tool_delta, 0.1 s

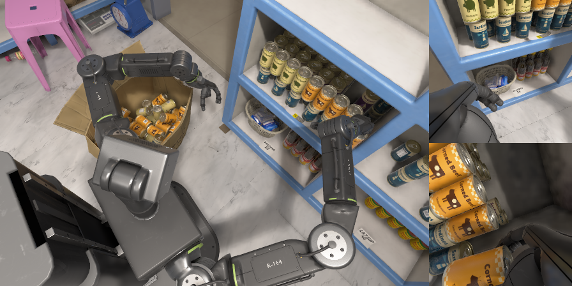R 506 700 404, 52 85 -9, 63 -31 71, 49, tips 13 9 105, 21 69 105, 6 71 105, -9 35 47, -18 35 42. L 44 823 585, 18 82 -54, -70 -28 -66, 69, tips 12 1 104, 19 -80 106, 5 -80 105, -8 -33 55, -18 -33 50. Base. Camera 1364, 6 89 45, 100 -7 0

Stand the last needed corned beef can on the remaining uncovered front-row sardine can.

R505542522501501500486t503536490i497482497m499484496r500500500l500500500 L500500500500500500499t500500500i500500500m500499500l500500499 B500500500
